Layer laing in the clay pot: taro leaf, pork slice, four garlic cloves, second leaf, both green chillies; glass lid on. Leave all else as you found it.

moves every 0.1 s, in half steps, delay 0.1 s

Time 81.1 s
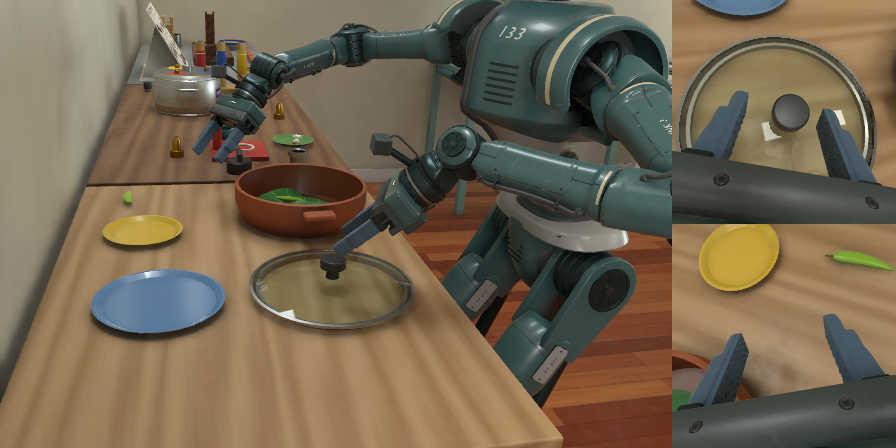C522 R438591557449570450431501572066e515543642 L505591465428568515520500598060e600553406

R391512535488496514500
R396524533488496513500
R418540525489496511500
R444550516493498508500
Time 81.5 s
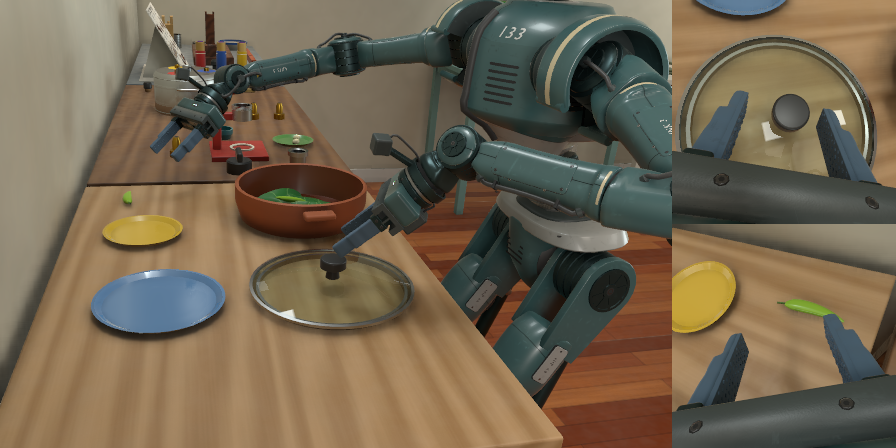C522 R416595565445560443428500570066e511548636 L505591465428568515520500598060e600553406

R474538507
R492514499499500502500
hold
hold
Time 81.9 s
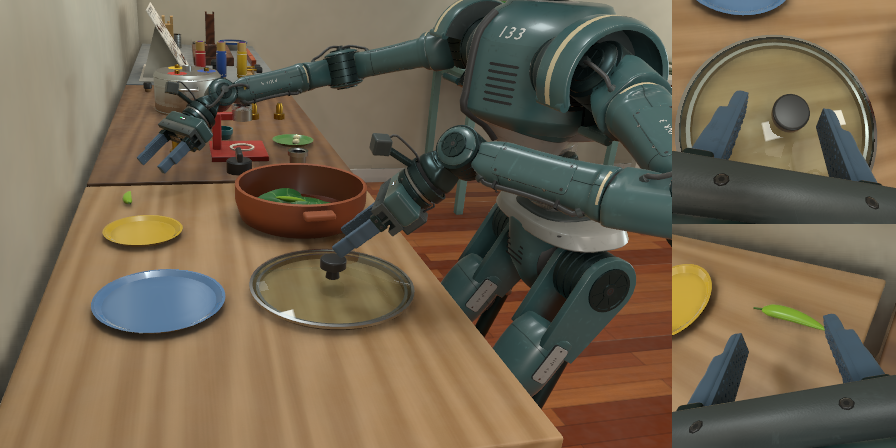C522 R411601566443557441428500569066e509555630 L505591465428568515520500598060e600553406

hold
hold
R485508479500500500495
R465520458501500498500
R450534438501500498496
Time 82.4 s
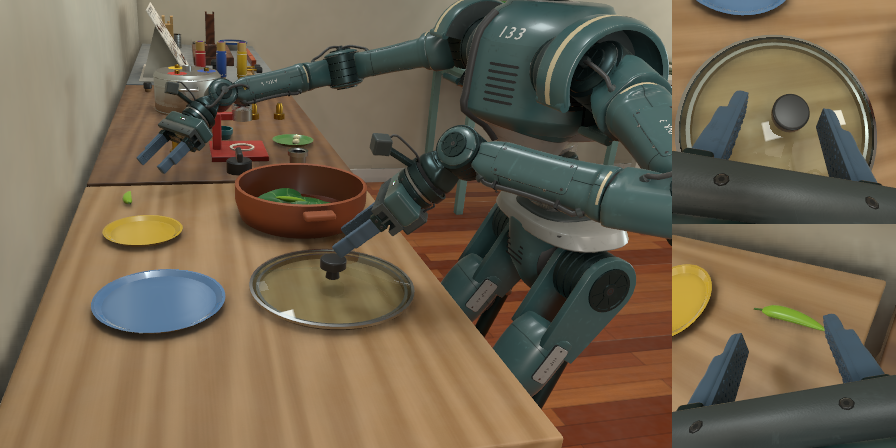C522 R410601565443557441428500569062e508555628 L505591465428568515520500598060e600553406

R447544439
R464550455
R483548478
R493538495
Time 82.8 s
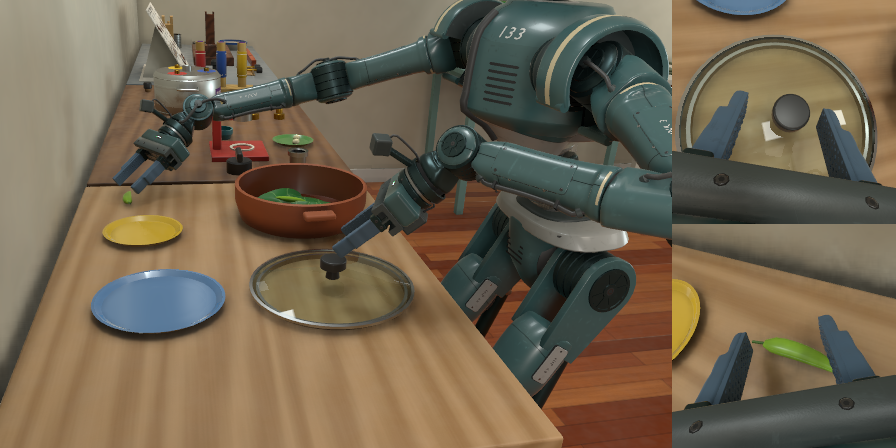C522 R401610554444558441428500569058e502559606 L505591465428568515520500598060e600553406

R498526499
R500512500501500498500
R500508500501500498495
hold
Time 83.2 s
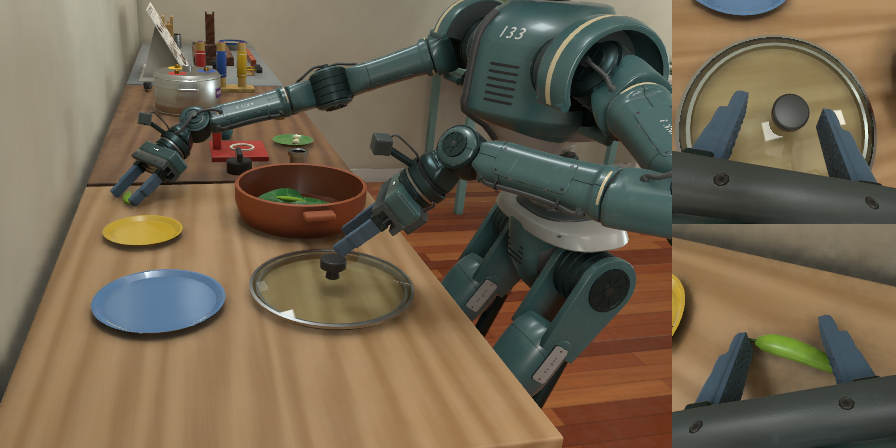C522 R400614553444558441428500569058e501561600 L505591465428568515520500598060e600553406

hold
R503508497501500498495
hold
R506508496501498498495
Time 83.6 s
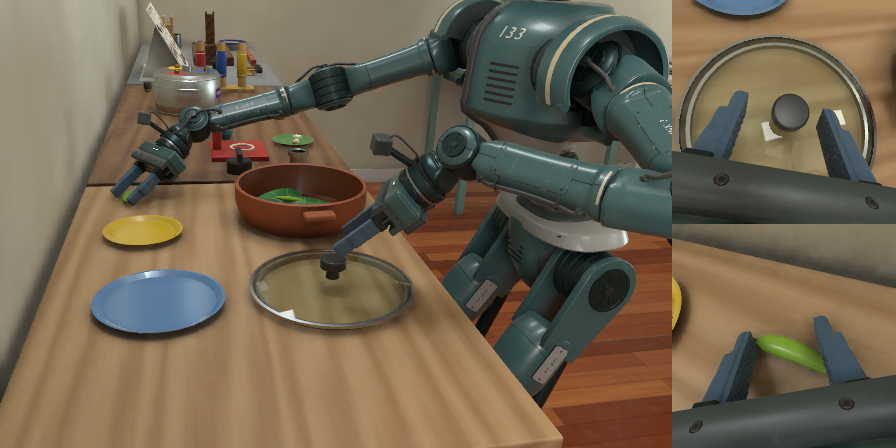C522 R399614554443558442428499570049e501561600 L505591465428568515520500598060e600553406

hold
R503508497499498497495
R503508497
R503508497502500496495
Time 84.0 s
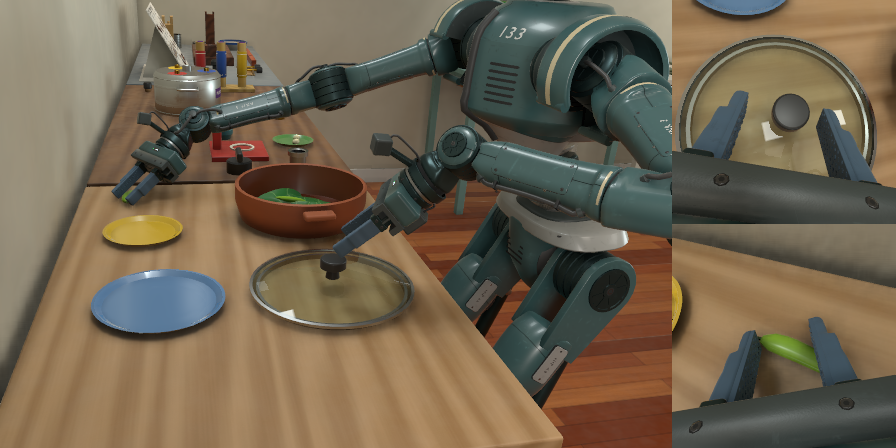C522 R400614553443558442428499569042e501561600 L505591465428568515520500598060e600553406

R505508498502500496495
R506508496501498498495
R506508496499498497495
R506508496499498497495
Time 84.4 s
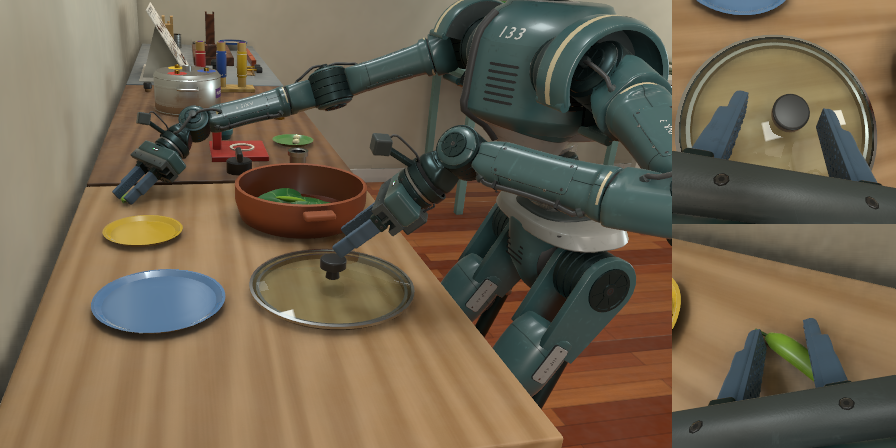C522 R400614554443558442428499570033e501561600 L505591465428568515520500598060e600553406

R503508497501500498495
R503508497501500498495
R506508496502498496495
R503508497501498498495
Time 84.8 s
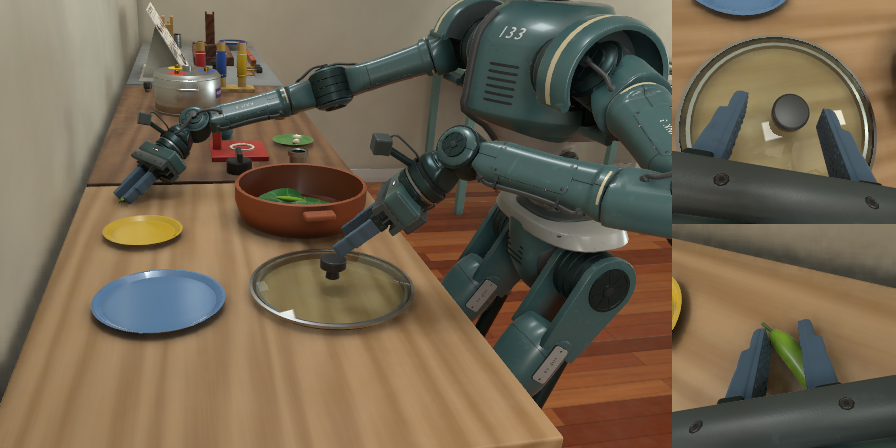C522 R400614553443558442428499570025e501561600 L505591465428568515520500598060e600553406

hold
R503508497499500497495
R503508497
R503508497501500498495
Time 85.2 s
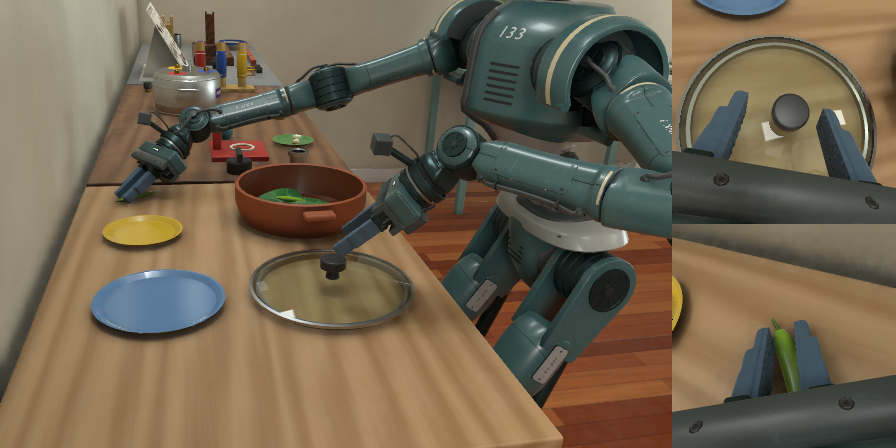C522 R400614553443558442428499570018e501561600 L505591465428568515520500598060e600553406

R503508497501498498500
hold
R503508497501498498495
hold
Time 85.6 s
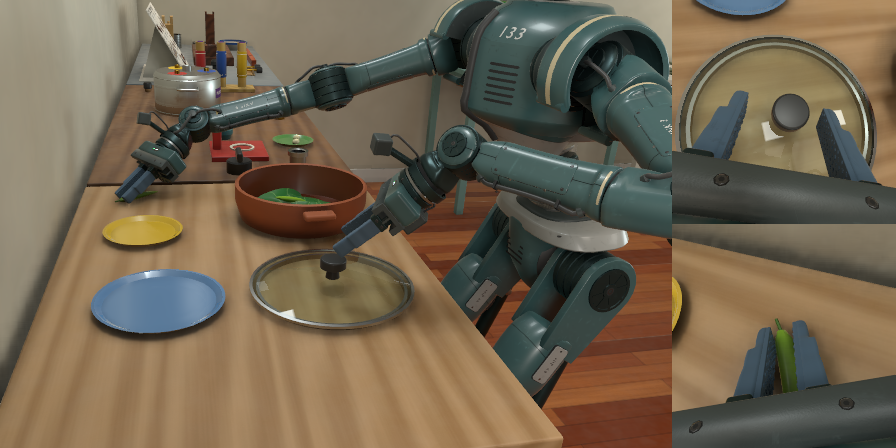C522 R400614553443558442428499569017e501561600 L505591465428568515520500598060e600553406

R504508495501500498505
hold
hold
R505494498
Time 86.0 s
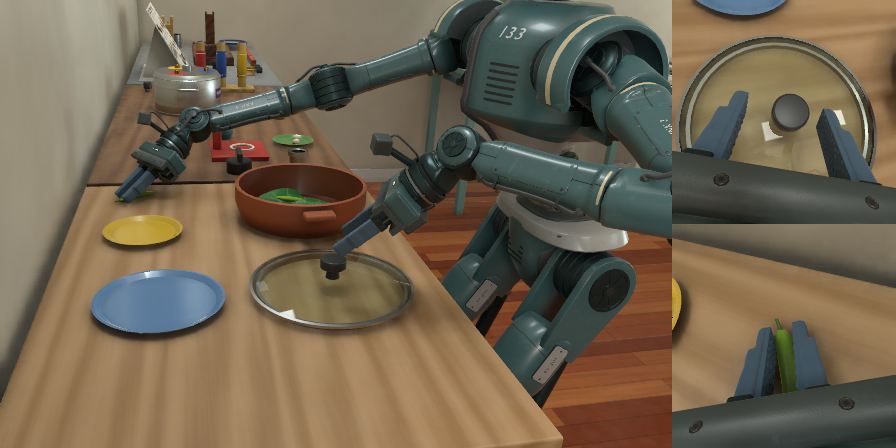C522 R400614553443558442428499570016e501561600 L505591465428568515520500598060e600553406

R505478498
R507450499501500498505
R516434498
R522434498
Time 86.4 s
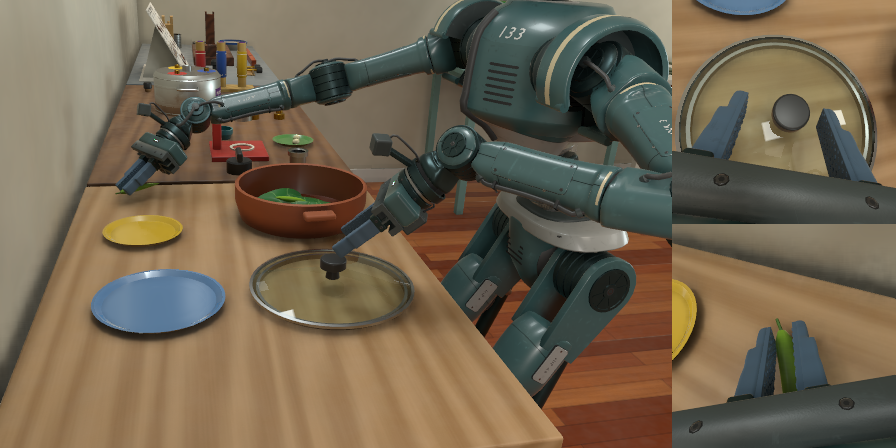C522 R401608553444559442428500570016e501559605 L505591465428568515520500598060e600553406

R525446497
R516468498
R507488499 L500500500
hold
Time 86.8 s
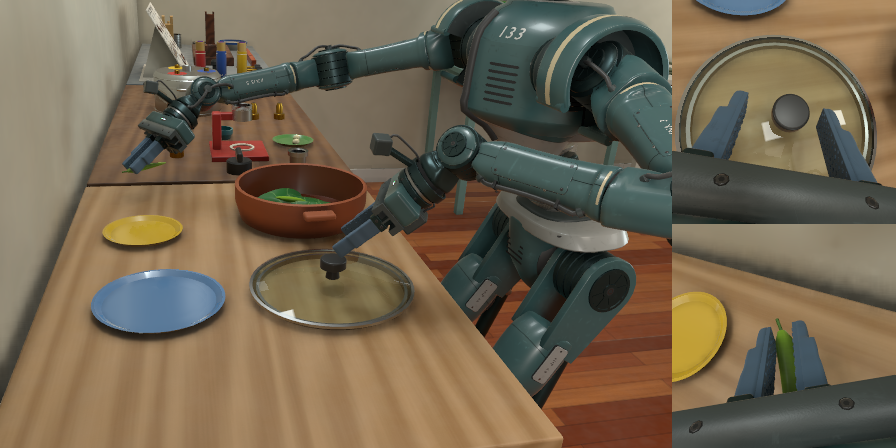C522 R405598552444559442428500570016e502553616 L505591465428568515520500598060e600553406

hold
R507472499500498500504
R520444498
R548432494503498499500e510446556
R579446487503498497500e517446565
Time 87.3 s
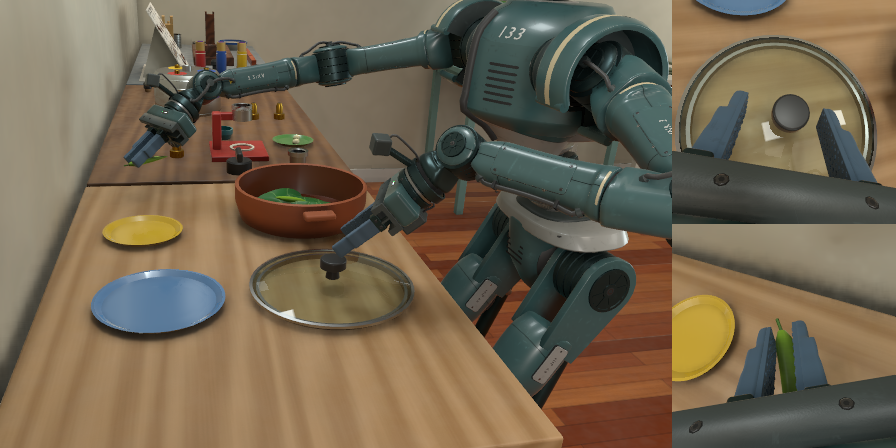C522 R406593552444559441428500569016e502550619 L505591465428568515520500598060e600553406

R599468484504498495500
R607488481504498495500
R610500480503498497500
R610502480503498497500
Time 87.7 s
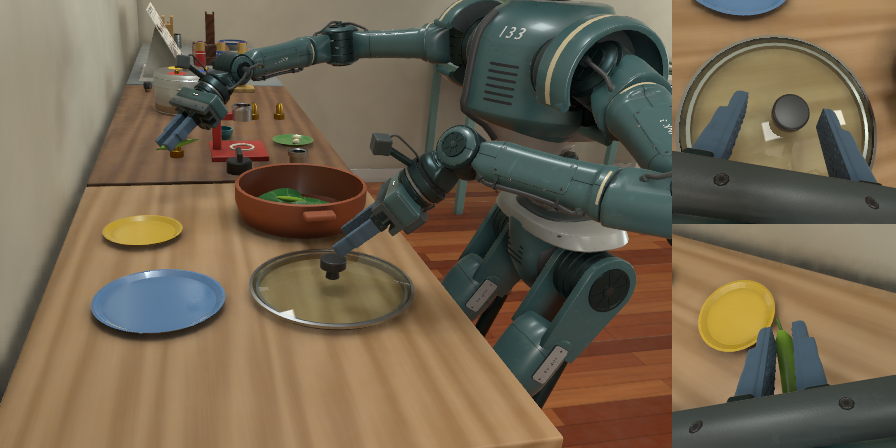C522 R425585549446562443427500568015e507541632 L505591465428568515520500598060e600553406

R610504480504496495500
R610504480504496495500
R610502480504496495500
R609502482504498495500
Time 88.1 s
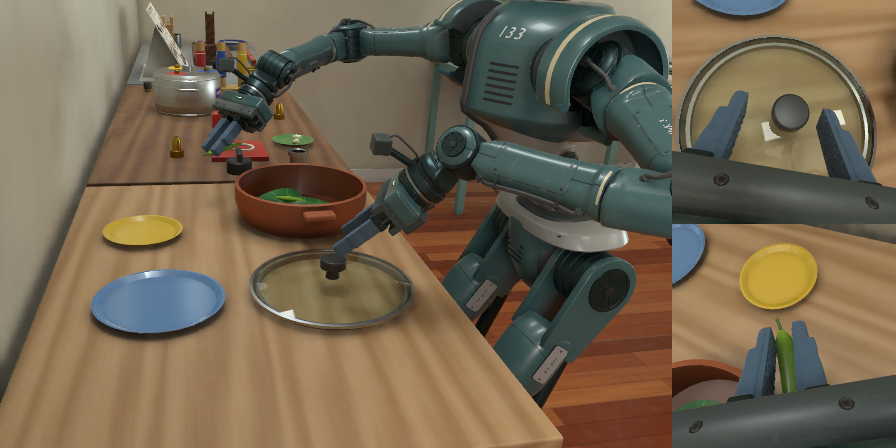C522 R447585544449564443425500567015e513541640 L505591465428568515520500598060e600553406

R608504479503498497500e512504513
R608506479503498497500e506500507
R605516480503496497500e504510502
R600532482504498495500
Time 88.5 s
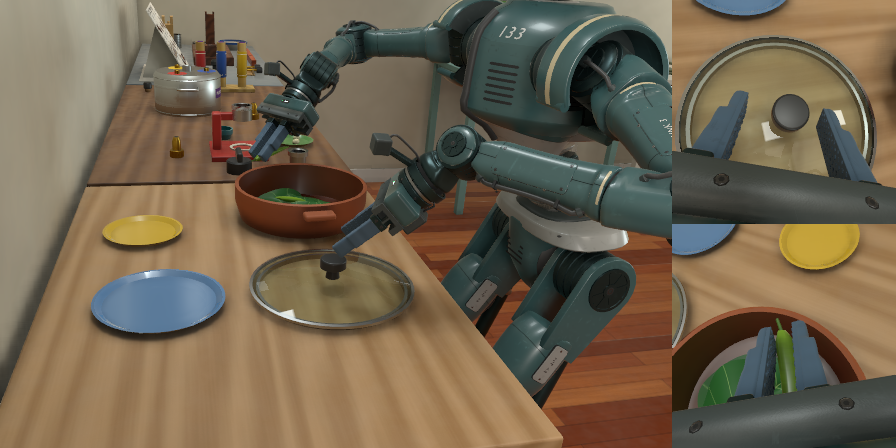C522 R470586540451567444425500566015e515542643 L505591465428568515520500598060e600553406

R577556486
R554572490502498496500
R526570493
R510556497
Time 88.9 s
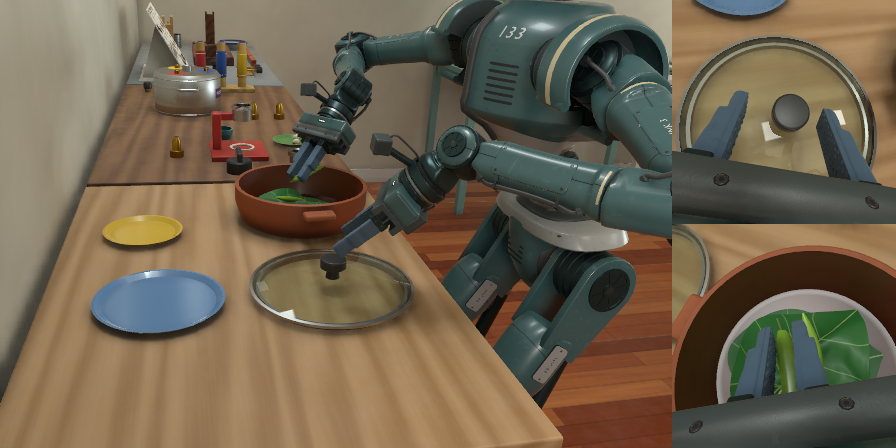C522 R487596537453569445424500565015e516549642 L505591465428568515520500598060e600553406

R501540498
R500526500e500508496
R500512500
R499504502500500500510
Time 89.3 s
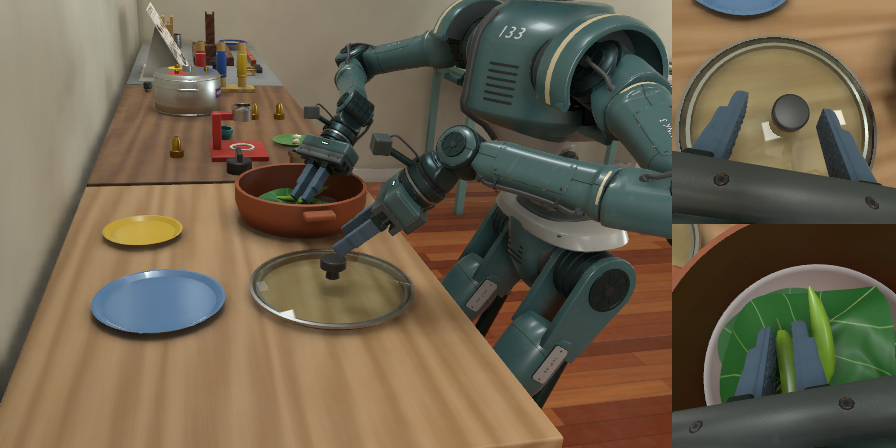C522 R488605537454570445423501564015e517554641 L505591465428568515520500598060e600553406

R499500502500500500507
hold
hold
hold
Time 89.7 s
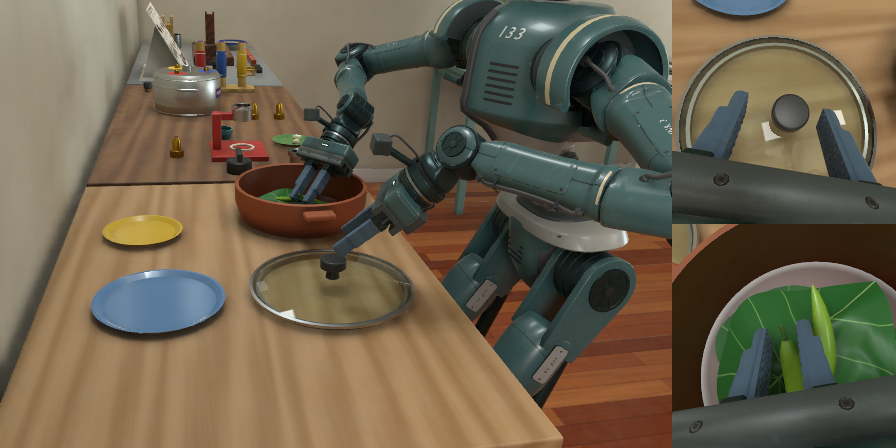C522 R488605537454569444423501564022e517553641 L505591465428568515520500598060e600553406

hold
hold
hold
R500474504
R501446513502498501500
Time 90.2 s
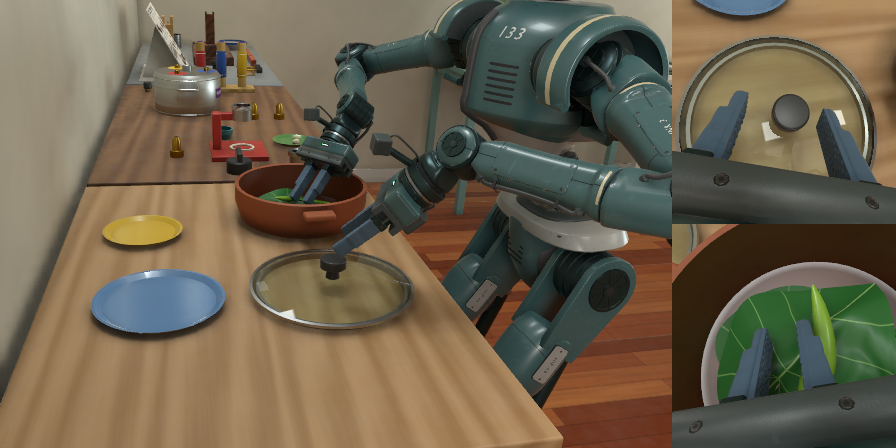C522 R488605537454569445423501564022e517553641 L505591465428568515520500598060e600553406

R500430541502494501500
R498432568503490499500
R495450580501490498500
R495472571501492498500
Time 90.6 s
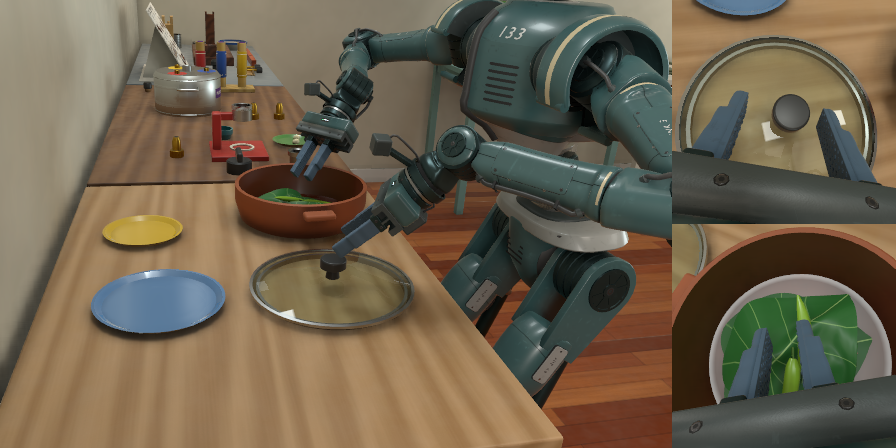C522 R488593545456570444421500561022e522544650 L505591465428568515520500598060e600553406

R498490542
R498496514
hold
hold
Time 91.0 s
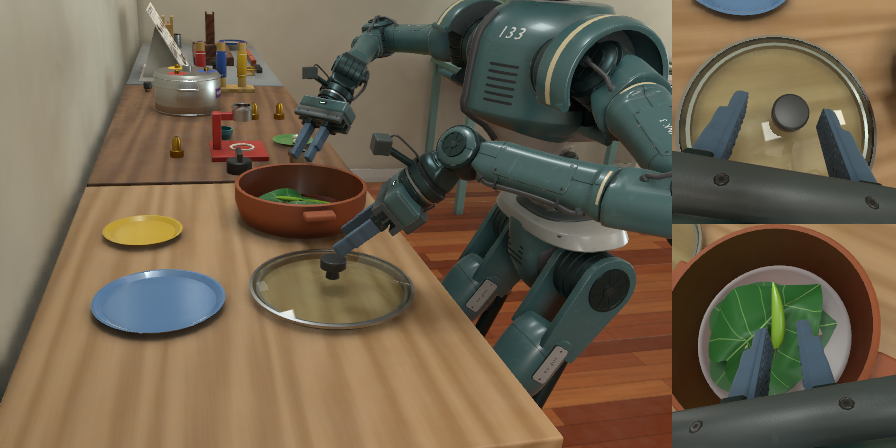C522 R487589555459570442419500559022e532539657 L505591465428568515520500598060e600553406

R491498529500508500540 L486520514500502500500
R479496556499518502540 L473540524500504500500
R471492581499528502540 L476552522
R468490589499536502534 L487546512500502500500e487526510
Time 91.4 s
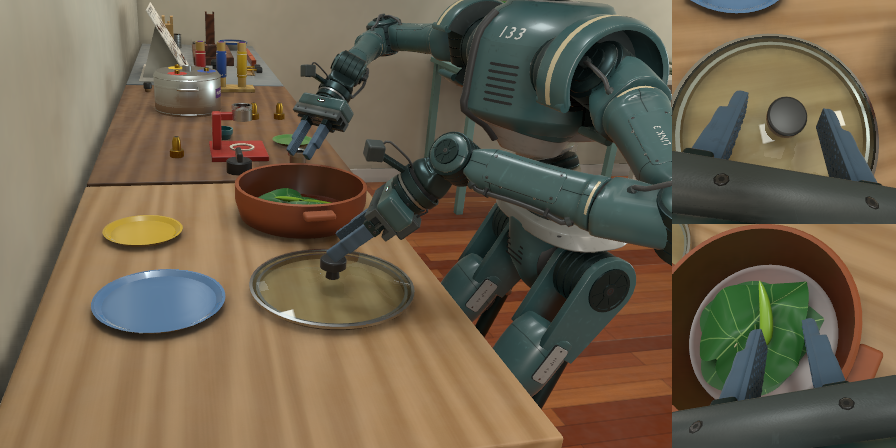C522 R485588560455570445423500563036e536538660 L502595468428568516521500598060e597558407

R467488590499540502500 L494534504
R466490588499540502500 L497520501499502502460
R466490590497538501500 L500512500500500500460
R466490594497538503500 L500506500500500500460
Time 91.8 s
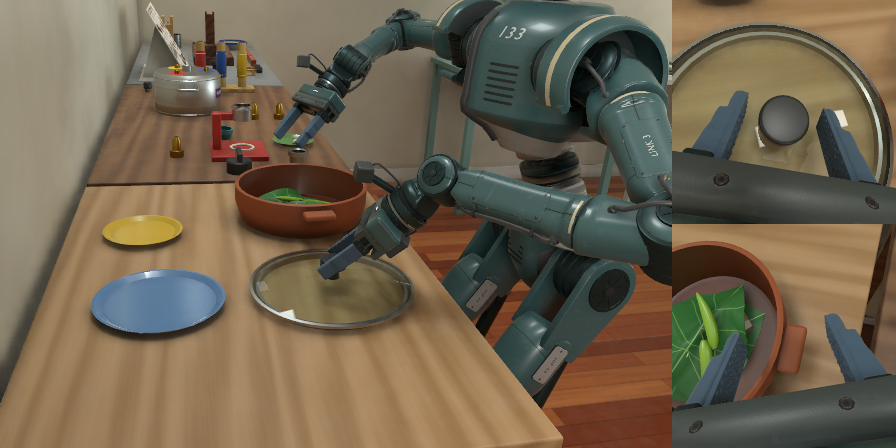C522 R479586579441569458442500581070e548534665 L500602469428568517523500597059e595562409

R470490589499534502500 L500502500500500500460
R475492576499526502500 L500500500500500500460
R486494546500514500500
R495498517
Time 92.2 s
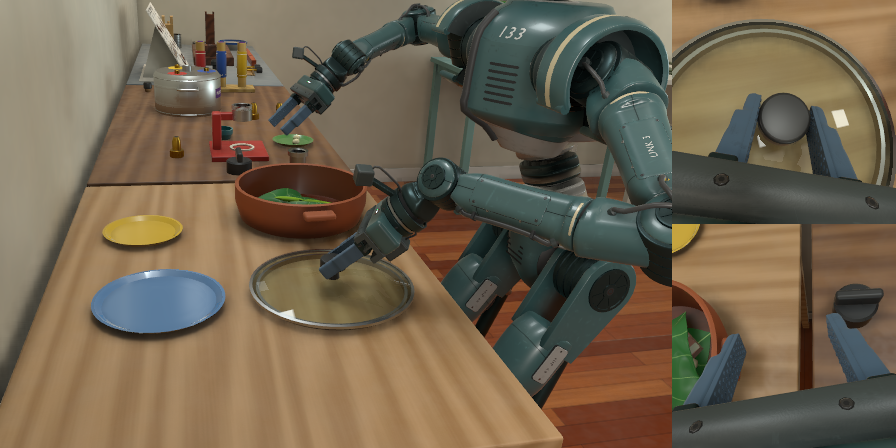C522 R473584597432568473463500593070e557531668 L500603469428568517523500597039e595562409

hold
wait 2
L500498500
L500480500
L500458500
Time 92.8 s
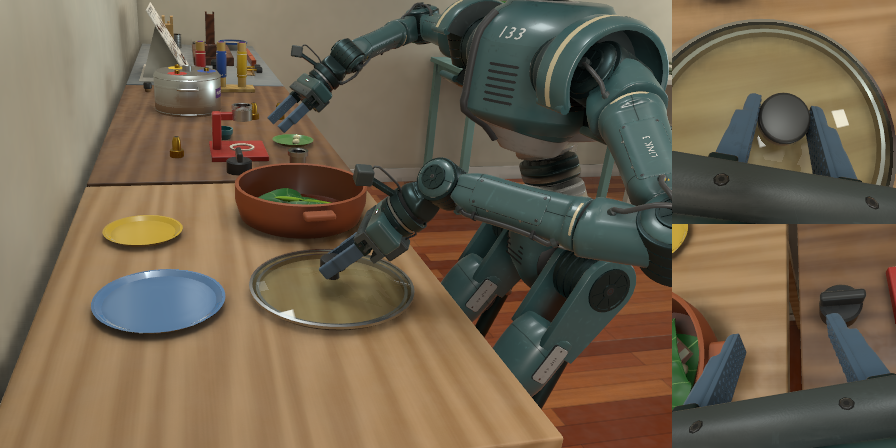C522 R472584599432568474465500593070e558531668 L500603469428568517523500597039e595562409

L498432499
R500500500 L500424500
L500446500
hold
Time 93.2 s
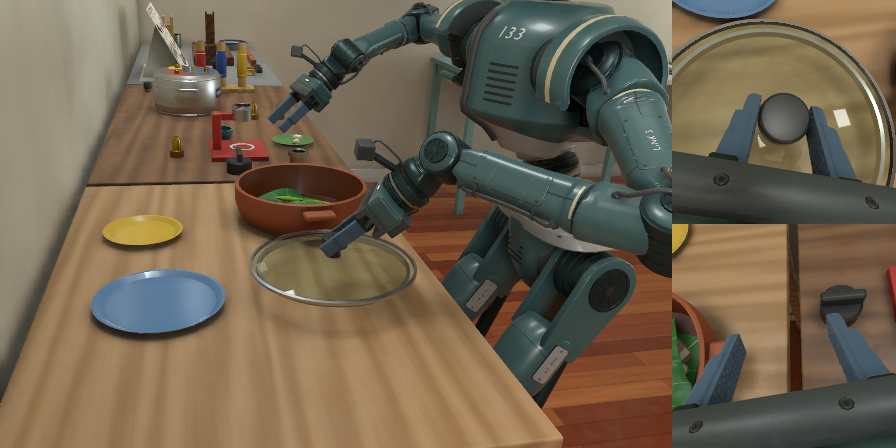C522 R472584599432568474464500593070e558531668 L500592469429568516522500597039e594559407

hold
hold
L498476516
L493454534502502501500
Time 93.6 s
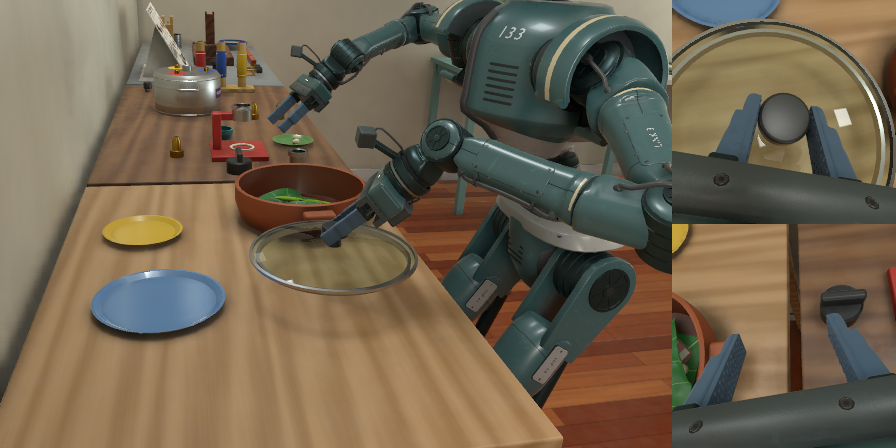C522 R472584599432568474464500593070e558531668 L500590469429568516523500597039e594558407

L486450566502506501500
L482464588499508502500e407542538
L479478604499508502500e395546552
L479486606502508501500
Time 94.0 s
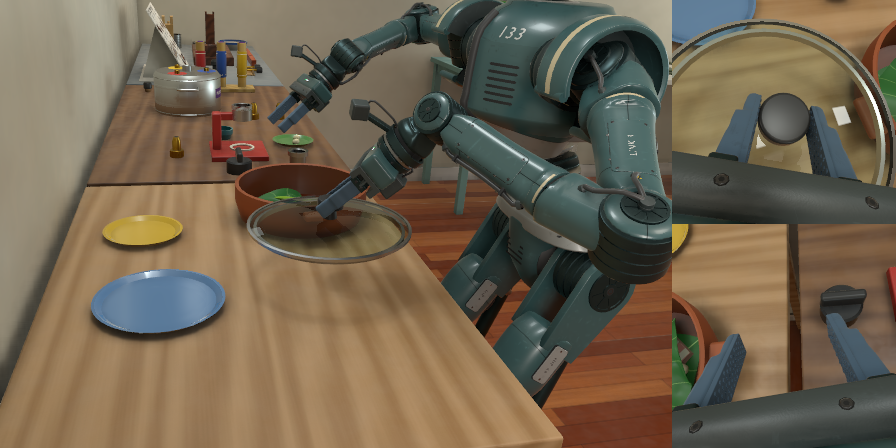C522 R472584599432568474464500593070e558531668 L498582481429568519525500597039e580564412

L480494608502510501500
L480498606500510500500
L480498606500510500500
L481498605502510501500
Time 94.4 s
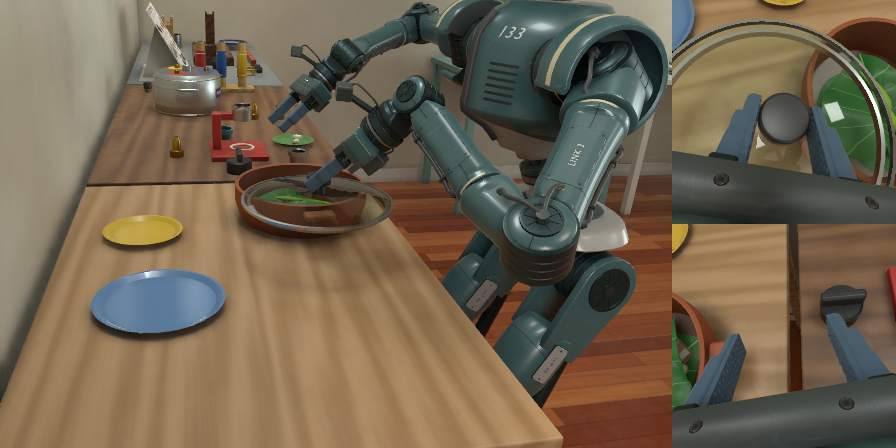C522 R472584599432568474464500593070e558531668 L494580503430568523531500595039e560572426

L480496606501510503500
L481498605500510500500
L479496604500508500500e440496584
L481498600500506500500
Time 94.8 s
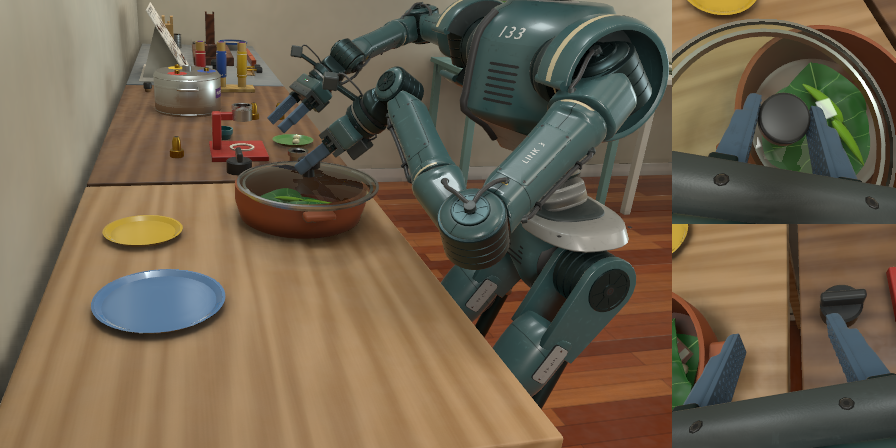C522 R472584599432568474464500593070e558531668 L489580525432568528538500593039e546575444

L485496585501506503500
L490498563
L493498532
L498498510
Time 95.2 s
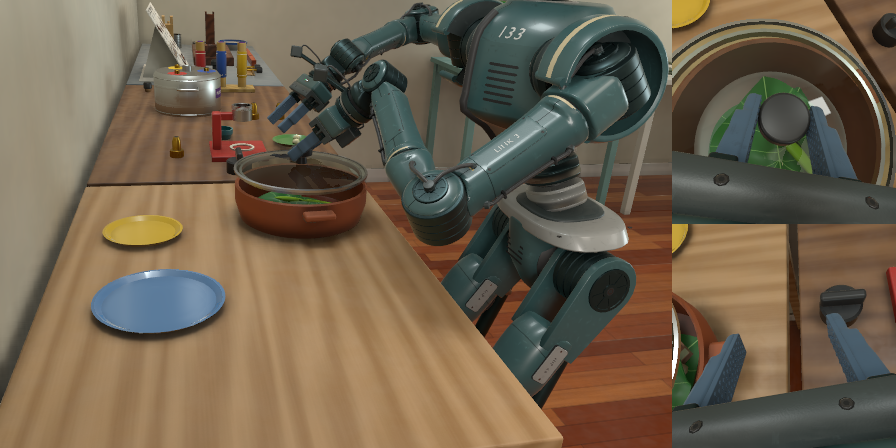C522 R472584599432568474464500593070e558531668 L486580543433568530541500591039e537574458

hold
hold
hold
L503510497501500498500
L506522496
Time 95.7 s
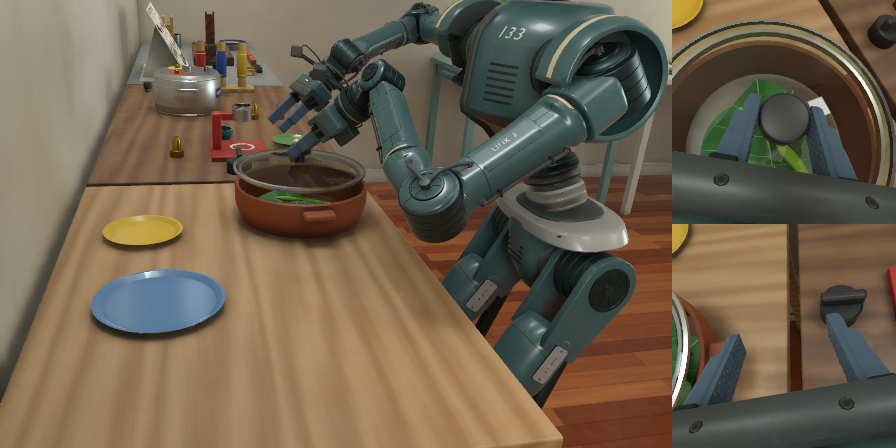C522 R472584599432568474464500593070e558531668 L486580544433567530541500591039e537574460

L506524496
L503516499
L502512501
L502512501
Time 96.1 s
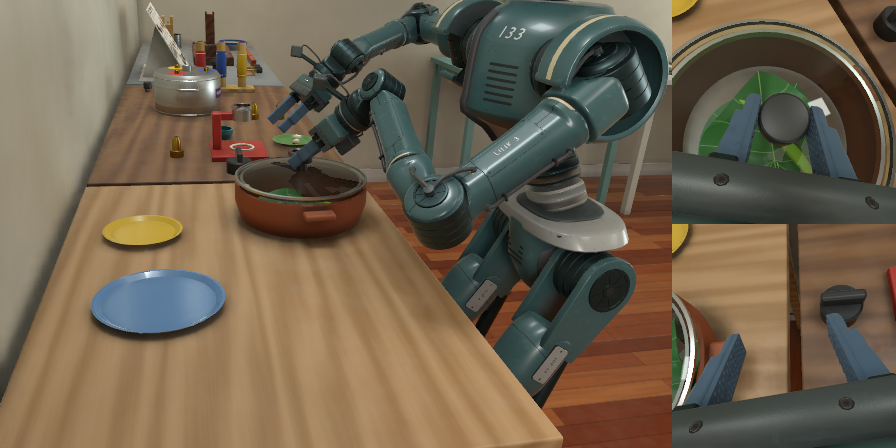C522 R472584599432568474464500593070e558531668 L486585544433568531541499591039e539576459

L502510501
L500508500
L501504498
L503502499
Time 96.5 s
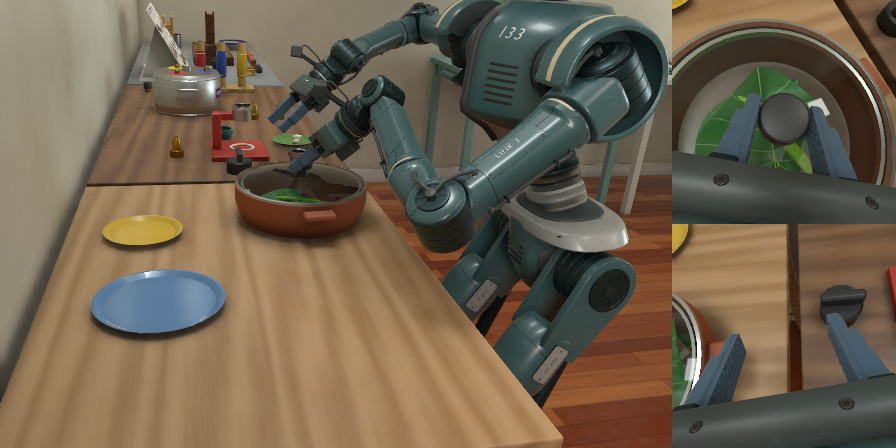C522 R472584599432568474464500593070e558531668 L486587544433568531541499591039e540578458

hold
hold
L500504500501500498519
hold
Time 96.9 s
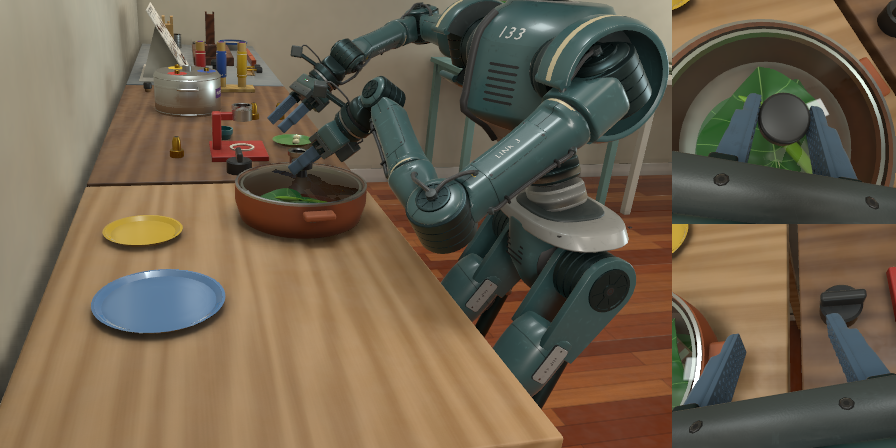C522 R472584599432568474464500593070e558531668 L486587544433568531541500591040e540578458

hold
L500500500
L503488499500500500532
L503466497
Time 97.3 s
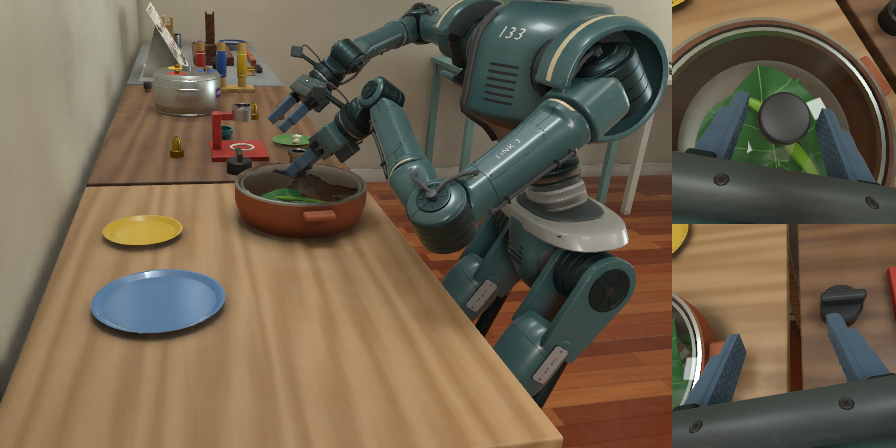C522 R472584599432568474464500593070e558531668 L486588544434568531541499591062e540578458

L509444484
L518432462
L525432439
L529442423
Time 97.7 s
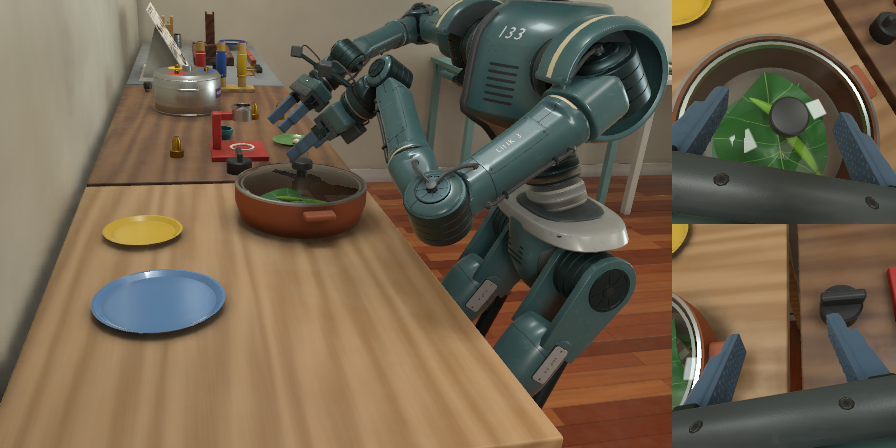C522 R472584599432568474464500593070e558531668 L489576538434568531541499591090e538574456

L530454415
L528464410
L526472415
L522480429
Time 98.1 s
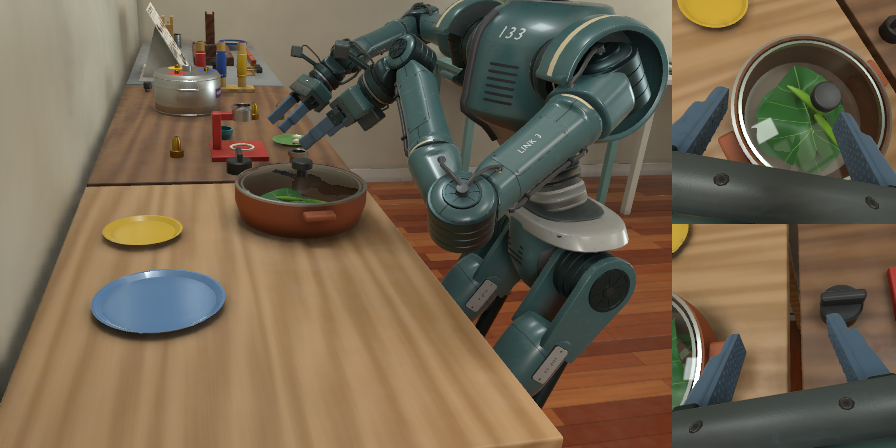C522 R472584599432568474464500593070e558531668 L495567521433568531541499591090e543570442

L514486454
L506494479
hold
hold
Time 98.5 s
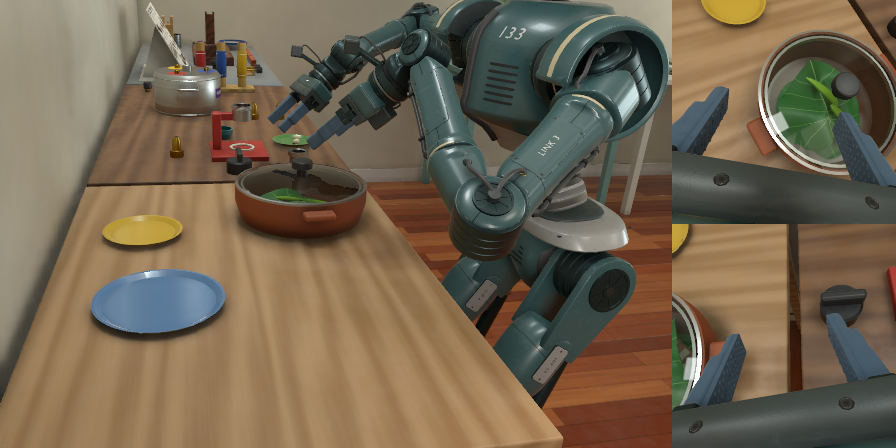C522 R472584599432568474464500593070e558531668 L498565512434568531542499591090e549568433

hold
hold
hold
hold
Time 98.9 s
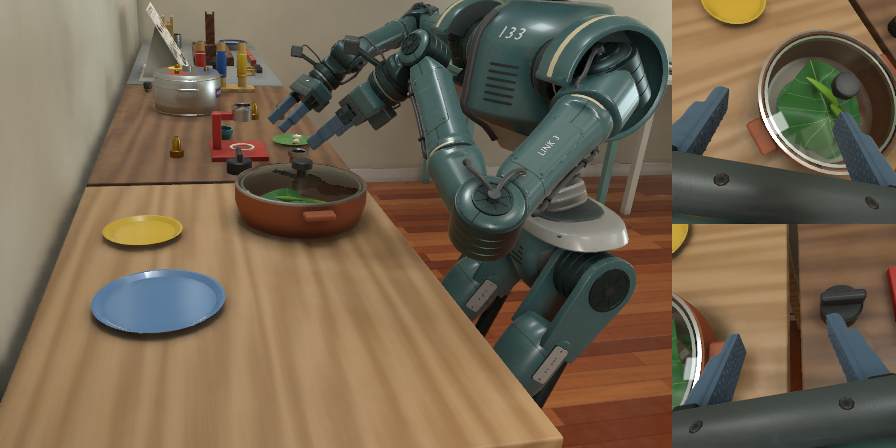C522 R472584599432568474464500593070e558531668 L498565512434568531541500591090e549568434

hold
hold
hold
hold
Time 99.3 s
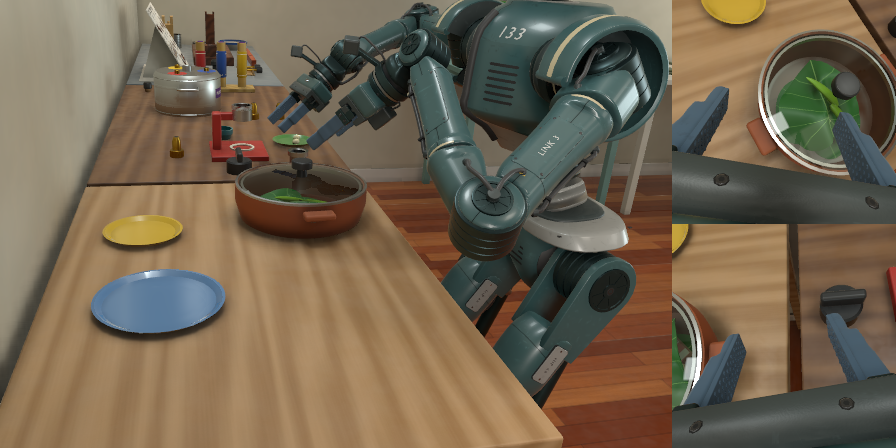C522 R472584599432568474464500593070e558531668 L498565512434568531541500591090e549568434

done
